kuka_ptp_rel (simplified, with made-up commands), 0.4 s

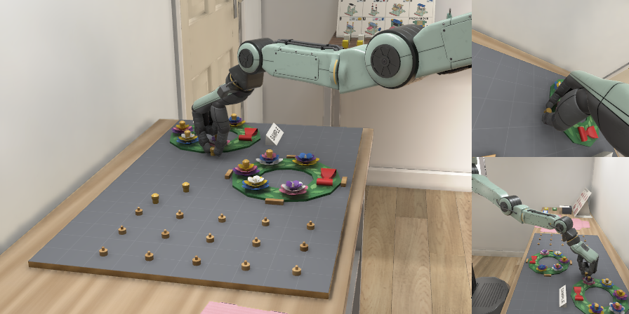R joints 34 62 27 2 -51 -4, 793 -458 36, 2 -2 -100, 85 -52 3, 4, tips 19 38 148, 21 70 150, 8 53 88, -13 48 78. Torso joints 544. Camera 461 947 550, 18 -92 -35, -98 -18 -3

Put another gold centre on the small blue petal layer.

PTP_REL {A1 0.37, A2 -3.25, A3 13.75, A4 0.38, A5 -10.52, A6 -0.52}
GRIP(1.2)
